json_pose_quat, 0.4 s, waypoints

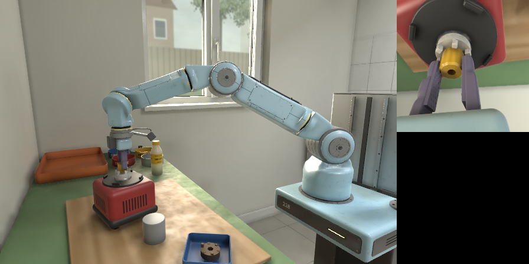R 678 -257 1038, 0 0 -100, -13 99 0, 27. Base. Camera 787 510 1277, -43 -88 -18, -90 44 -1
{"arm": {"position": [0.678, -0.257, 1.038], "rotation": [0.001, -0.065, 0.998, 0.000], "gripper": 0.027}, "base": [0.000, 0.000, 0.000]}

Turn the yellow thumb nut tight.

{"arm": {"position": [0.690, -0.261, 1.036], "rotation": [0.004, 0.383, 0.924, 0.001], "gripper": 0.000}}
